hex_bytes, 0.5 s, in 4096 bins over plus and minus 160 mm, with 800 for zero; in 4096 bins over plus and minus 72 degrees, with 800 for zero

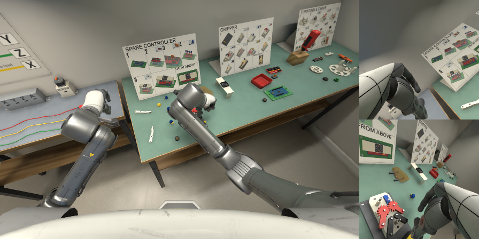R 120 585 456, 6 100 -2, 71 -3 70, 6, tips 17 35 122, 19 67 123, 6 47 80, -11 43 71. L -307 490 424, -9 87 49, 15 50 -86, 6, tips 17 -35 122, 18 -67 124, 7 -47 80, -11 -44 71. Base. Head 0 55. Camera 1531, 0 82 57, 100 0 0

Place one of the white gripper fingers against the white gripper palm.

67C913719751837755F218008008008008008008008008008008008008947C699B76D822848E697FE8288008017D7801800800800800800800800800800800800
